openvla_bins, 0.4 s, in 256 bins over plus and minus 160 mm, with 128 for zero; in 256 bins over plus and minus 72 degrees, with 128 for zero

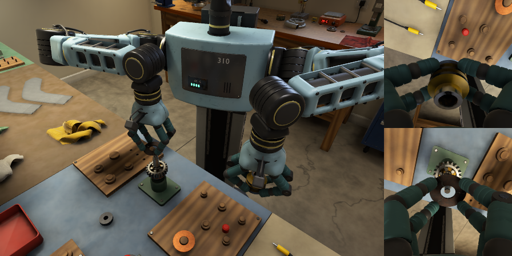R -101 42 641, -1 80 60, -94 -21 27, 27, tips 19 -21 131, 19 22 131, -19 21 131, -19 -21 131. L 135 133 531, 0 79 61, -94 -21 27, 18, tips 19 18 108, 19 -17 108, -19 -19 108, -19 20 108. Base. Camera 1467, 0 -79 -61

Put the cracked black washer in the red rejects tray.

76 137 108 126 132 134 28 128 128 128 128 128 128 128 128 128 128 128 128 128 128 128 128 128 128 9 128 128 128 128 128 128 128 128 128 128 128 128 128 128 128
